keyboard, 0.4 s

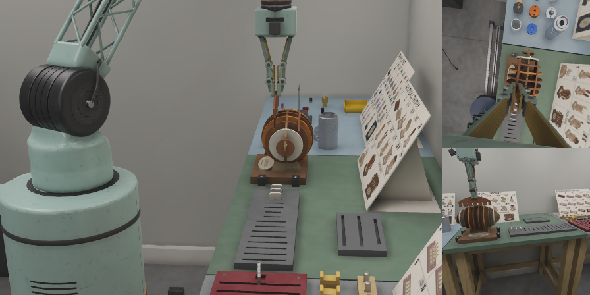R 150 449 2040, -1 100 -1, 99 1 -14, 4. Base. Camera 700, -1 29 96, 100 3 0

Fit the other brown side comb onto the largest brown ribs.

> f17 w1 x4
